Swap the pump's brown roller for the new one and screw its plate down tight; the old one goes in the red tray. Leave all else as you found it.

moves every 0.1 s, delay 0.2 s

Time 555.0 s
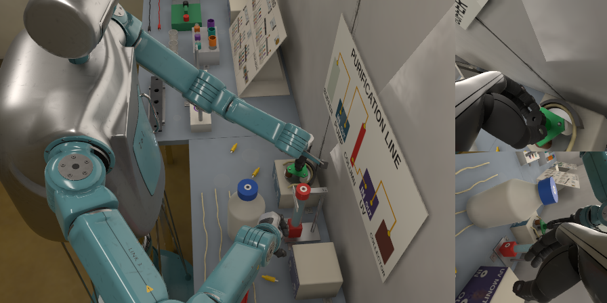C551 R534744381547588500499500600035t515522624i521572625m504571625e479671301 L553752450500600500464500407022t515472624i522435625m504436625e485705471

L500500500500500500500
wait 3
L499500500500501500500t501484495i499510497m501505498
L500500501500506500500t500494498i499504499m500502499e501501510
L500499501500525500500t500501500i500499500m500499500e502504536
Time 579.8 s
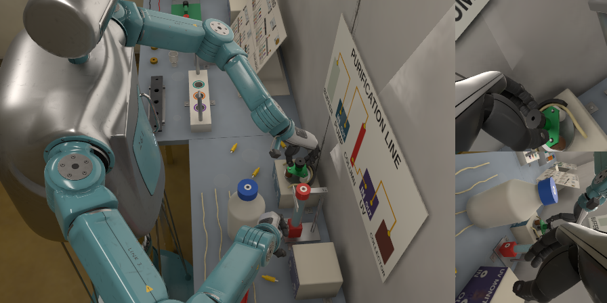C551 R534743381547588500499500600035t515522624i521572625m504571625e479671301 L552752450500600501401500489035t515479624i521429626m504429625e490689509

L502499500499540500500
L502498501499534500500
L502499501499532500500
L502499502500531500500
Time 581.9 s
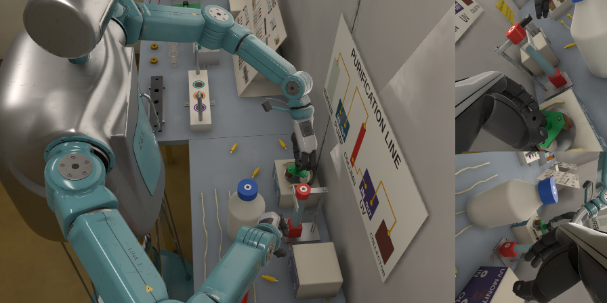C551 R534744381547588500499500600035t515522624i521572625m504571625e479671301 L553752451500600501460499591025t514474625i521434626m504434626e490684513

L499501500500466500500i499513496m500506498
L500500500500466500500
L500500500500463500500t504485496
L500500500500455500500
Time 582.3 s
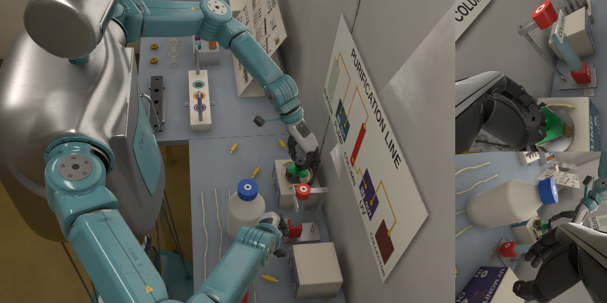C551 R534744381547588500499500600035t515522624i521572625m504571625e479671301 L552752450500600501422499562022t513472624i521435626m504434625e489681518

L501500500500447500500
L501500500500443500500e507517466
L501500500500442500500
L501500500501442500500
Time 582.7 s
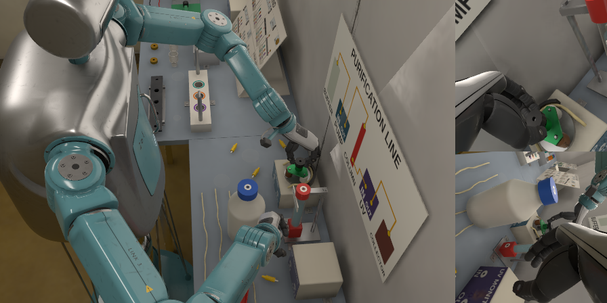C551 R534743381547588500499500600035t515522624i521572625m504571625e479671301 L553752450499600500400499501023t514473624i521435626m504435625e489688513

L500500500501442500500e509509445
L501500500501442500500
L500500500501449500500e505496445
L499500500500470500500
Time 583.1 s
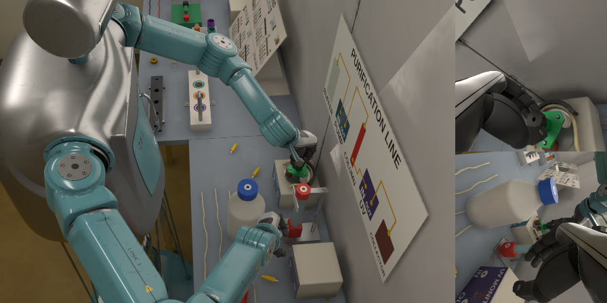C551 R534744381547588500499500600035t515522624i521572625m504571625e479671301 L553752450500600500425499434023t514473624i521436626m504436625e492693494

hold
Lt504486497i500509498m500503499
Lt503488497i500508498m500502499
Lt503489498i500507498
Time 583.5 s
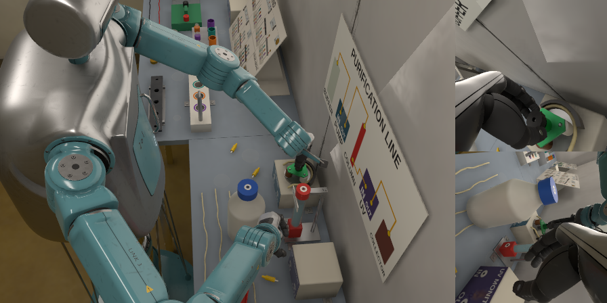C551 R534744381547588500499500600035t515522624i521572625m504571625e479671301 L553752451500600500463500407023t514473624i521436626m504436625e494692480

Lt501495499i499504499m500501499
L500501500500501500500t500501500i499500500m500501500
L500500500500517500500t500501500i499499500m500499500
L500500499500539500500t500502500i500499500m500498500
L500501500500553500500t500502500i500498500m500498500e497496555
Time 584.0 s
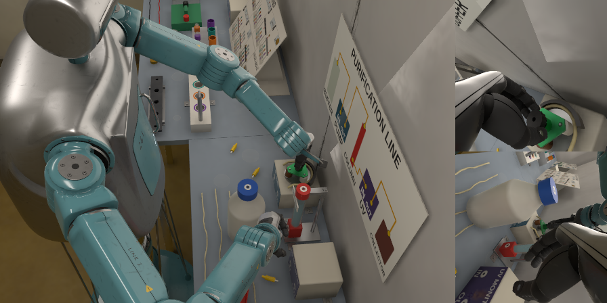C551 R534743381547588500499500600035t515522624i521572625m504571625e479671301 L553752451500600500460500408025t514475624i521434626m504435625e494692480

L499501500500557500500t500504500i500497500m500496500
L499500500500557501500i500494499m500495500
L499499500500557501500t501502500e490485547
L500499501499557500500i500497499
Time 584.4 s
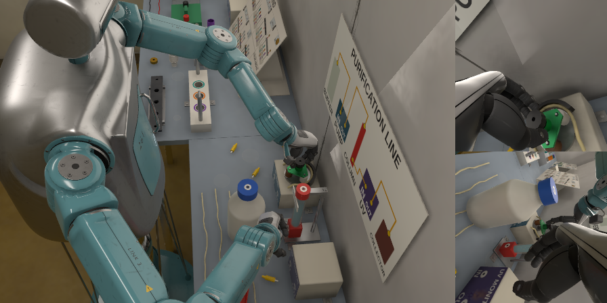C551 R534744381547588500499500600035t515522624i521572625m504571625e479671301 L553752450500600500413500450029t514477624i521432626m504432625e492691499

L500500501499556500500e494479531
L500500501499549500500e500476518
L501498501499539500500
L502498500499533500500
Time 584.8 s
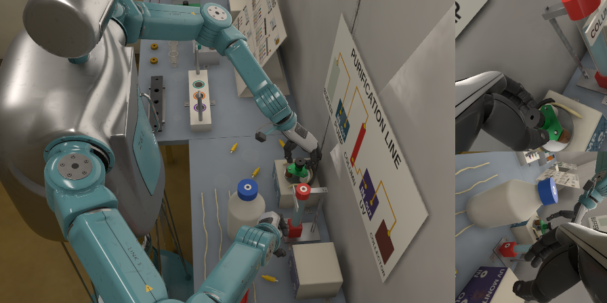C551 R534744381547588500499500600035t515522624i521572625m504571625e479671301 L552752450500600501408499538036t515479624i521428625m504428625e489684515

L502499501500531500500
L502499501500531500500
L501500501500532500500
L500500499500532500500e501520486
